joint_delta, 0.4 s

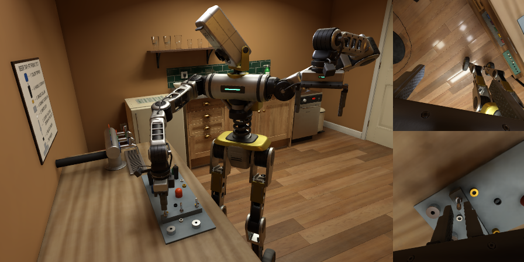R joints 77 7 -96 43 -94 76 -86, 573 -86 83, -1 0 -100, -84 -55 1, 19. L joints 1 119 19 108 124 -98 25, 330 374 423, 0 0 -100, 0 -100 0, 110. Torso joints 479. Base. Camera 1164 416 641, -81 -48 -34, -49 87 -5

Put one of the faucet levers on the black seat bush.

R484489497475497484488500 B500500500
